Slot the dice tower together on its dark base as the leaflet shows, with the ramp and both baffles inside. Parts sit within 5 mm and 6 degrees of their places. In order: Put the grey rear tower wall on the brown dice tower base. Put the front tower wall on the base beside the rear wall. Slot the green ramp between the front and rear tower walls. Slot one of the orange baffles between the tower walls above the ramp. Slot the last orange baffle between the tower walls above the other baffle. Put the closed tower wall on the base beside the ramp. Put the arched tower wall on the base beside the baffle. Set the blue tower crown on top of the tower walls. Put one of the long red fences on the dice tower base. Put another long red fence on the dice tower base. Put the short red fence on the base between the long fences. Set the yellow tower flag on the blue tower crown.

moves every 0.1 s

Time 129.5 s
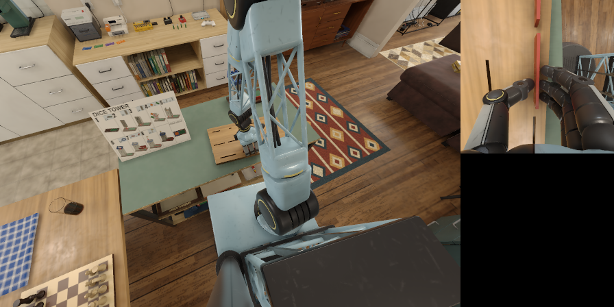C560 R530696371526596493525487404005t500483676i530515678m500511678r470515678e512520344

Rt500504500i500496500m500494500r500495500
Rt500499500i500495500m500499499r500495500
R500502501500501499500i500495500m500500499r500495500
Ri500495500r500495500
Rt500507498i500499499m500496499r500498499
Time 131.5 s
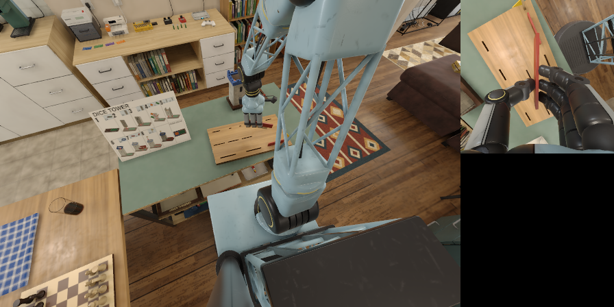C560 R533658388519598495479499402000t500486675i530509677m500509678r470509677e530504317

R511494546506533504500
R511499547506532504500
R512502548505531504500e498510524
R513504549505531505500e498512526
R513506550504531505500
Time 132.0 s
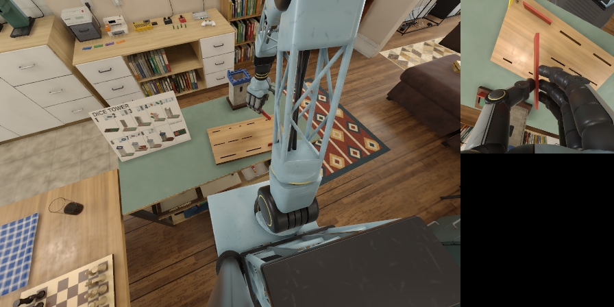C561 R540656415506600497422503437000t500486675i530509677m500509678r470509677e529510332

R514508550503530504500
R514510551503529504500
R514511551502529505500
R515511551502529505500
R515512552501529505500
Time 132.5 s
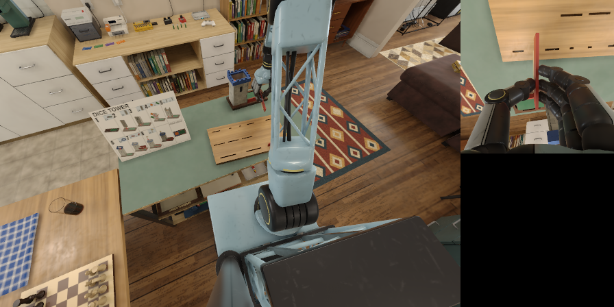C561 R547661443496600498401496488000t500486675i530509677m500509678r470509677e530522352

R514513553500528505500e504528535
R514513554500527505500e504531535
R513514555500527505500
R513515554499527505500
R512516554498528505500
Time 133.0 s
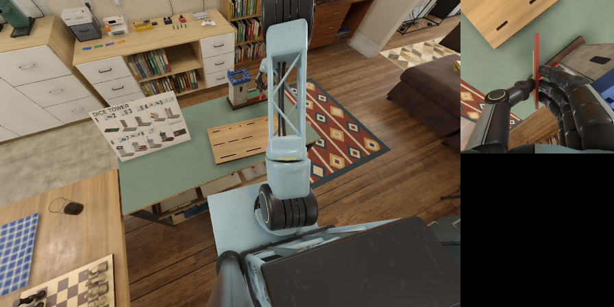C560 R555667472487599500409488539000t500486675i530509677m500509678r470509677e533542374

R509517554498528505500
R505519553498527505500
R500522551497527506500
R493525546496528506500e507548525
R485528538496527506500e501543519
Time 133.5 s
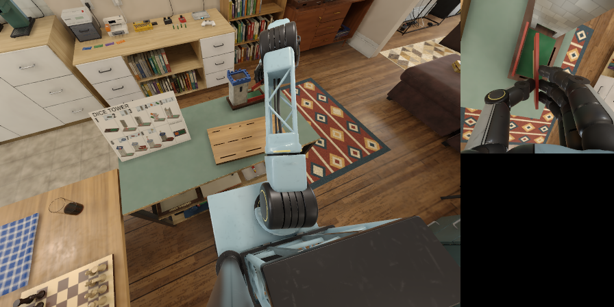C561 R554677498477597501442485580000t500486675i530509677m500509678r470509677e539570391

R477529525497523505500i500486494m500481491
R476528515497519504500
R481522507498513503500
R487516503500507502500
R494509500
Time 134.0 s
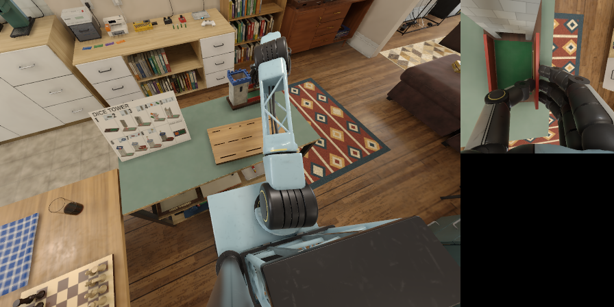C561 R545688503472596504466487593000t500486675i530509677m500509678r470509677e537583396

R498504500500501500500t500523488i500489495m500484492r500489495
R500502501t500519491i500491497m500486494r500492497
hold
Ri500491496
hold
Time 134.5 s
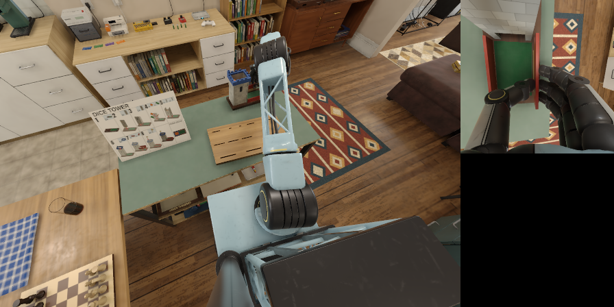C560 R545688503473596504466487593000t500486675i530509678m500509678r470510678e537583396

hold
hold
hold
hold
hold
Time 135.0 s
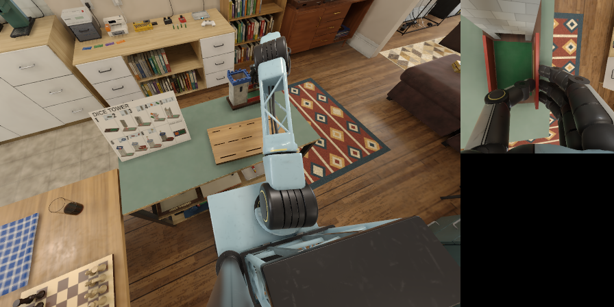C560 R545688503473596504466487593000t500486675i530509677m500509678r470510678e537583396

R500503501
R500505501501501500500
R500507501
R500507501
R500507502
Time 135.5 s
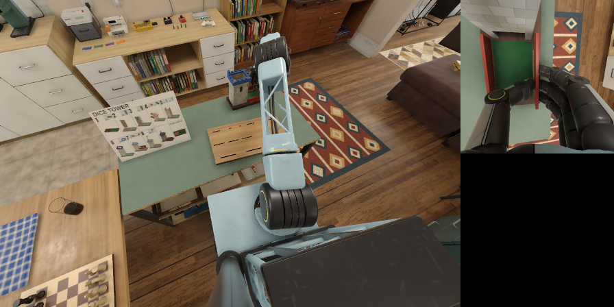C560 R545690503473596505467486593000t500486675i530509677m500509678r470510678e537583396

R500507502
R499507501
R499507501
R500508501t500521490i500490496m500484493r500490496
R500508502t500519491i500491496m500485493r500491496
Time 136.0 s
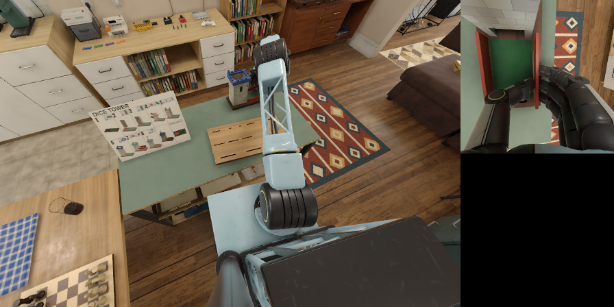C561 R545693503473596505467486593000t500486675i530509677m500509678r470510678e537584397

R500507501
R500506501
R500507501
R500507502
R500506502
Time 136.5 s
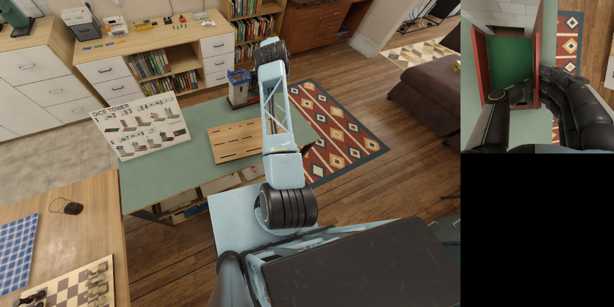C560 R545696503473596505467486593000t500486675i530509677m500509678r470509677e537586397

Rt500521490i500490496m500484493
Rt500524488i500489495m500483492r500490496
R500502501t500526486i500487494m500481491r500488495
hold
hold
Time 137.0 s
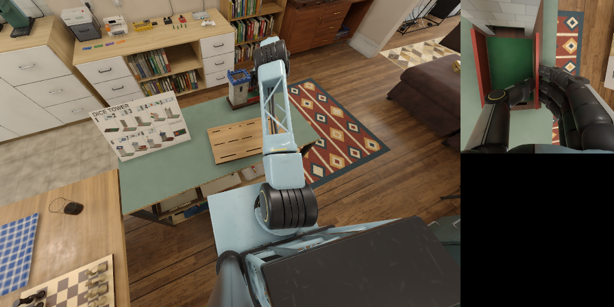C560 R545696503473596505467486593000t500486675i530509677m500509678r470509677e537586397

hold
hold
hold
Rt500514494i500493497m500490495r500494497
Rt500499500i500499500m500499500r500499500
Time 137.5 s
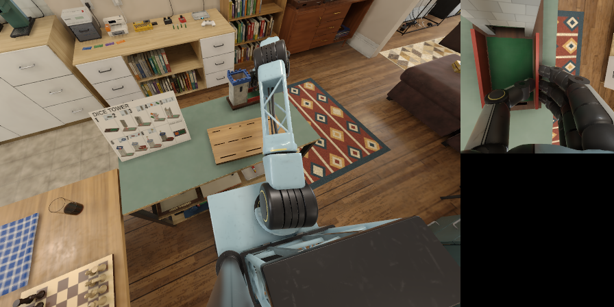C560 R545696503473596505467486593000t500485675i530509677m500509678r470510677e537586397

Ri500501500m500501500r500501500
hold
Rt500500499i500501500m500501500r500501500
Ri500501500m500501500r500502500
Rt500497500i500504500m500504500r500504500
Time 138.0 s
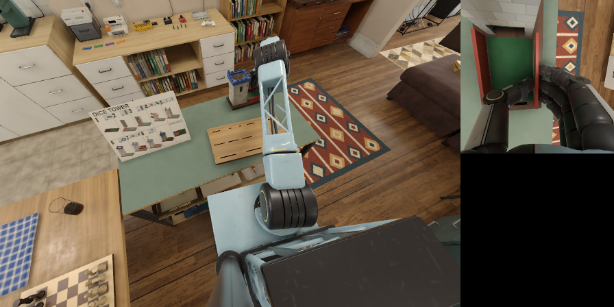C560 R545696503473596505467486593005t500483675i530511678m500511678r470511677e537586397

Rt500497500m500503500r500505500
Ri500502500
Rt500500499r500501500
Rt500501500i500502500m500503500r500501500
Ri500503500
